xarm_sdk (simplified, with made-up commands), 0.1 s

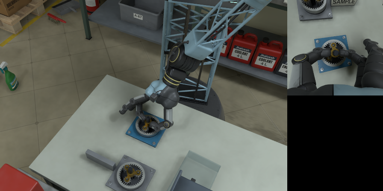R 634 -101 41, 46 -34 -82, -46 -88 11, 19, tips 0 -23 156, 30 94 176, 0 19 159, -30 96 176. Camera 1208 16 903, -62 -14 -77, -23 97 0
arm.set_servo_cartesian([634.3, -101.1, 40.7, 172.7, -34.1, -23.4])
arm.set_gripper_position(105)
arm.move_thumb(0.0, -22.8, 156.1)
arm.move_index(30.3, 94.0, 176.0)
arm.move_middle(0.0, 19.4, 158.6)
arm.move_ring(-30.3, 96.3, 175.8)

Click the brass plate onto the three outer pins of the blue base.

arm.set_servo_cartesian([632.4, -101.5, 32.7, 171.7, -34.0, -22.7])
arm.set_gripper_position(19)
arm.move_thumb(0.0, 0.1, 143.2)
arm.move_index(30.3, 94.6, 175.8)
arm.move_middle(0.0, -18.3, 132.7)
arm.move_ring(-30.3, 95.3, 176.3)
